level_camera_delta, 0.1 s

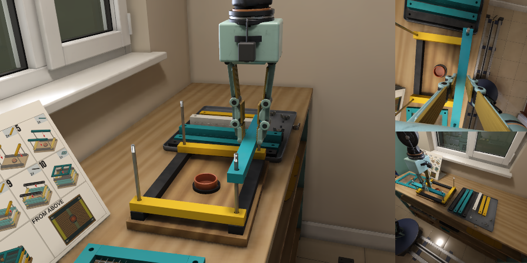R 105 319 790, 0 100 0, 96 0 -29, 29. Base. Camera 492, -2 37 93, 100 5 0

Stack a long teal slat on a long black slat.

R500542500500500500483
